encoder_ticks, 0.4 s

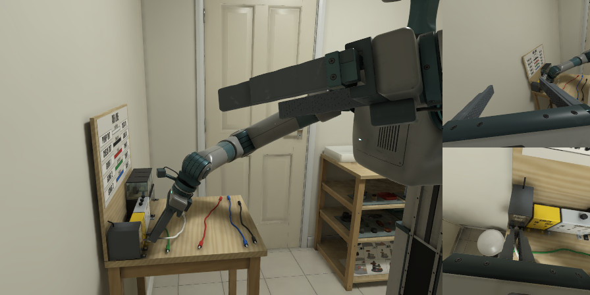R joints 54 33 -71 99 -147 76 63, 712 -173 906, 52 0 -85, -1 -100 0, 11. L joints 28 43 26 136 -90 84 -6, 513 300 1349, 69 -68 -23, -72 -68 -16, 128. Torso joints 830. Base. Camera 613 656 1380, -13 -96 -23, -99 13 0
2660,2429,1244,3173,370,2917,2764,11,2368,2540,2346,3599,1026,3001,1974,128,830,0,0,2048

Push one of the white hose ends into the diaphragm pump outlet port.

2662,2427,1245,3164,373,2912,2758,0,2368,2540,2346,3599,1026,3001,1974,128,830,0,0,2048
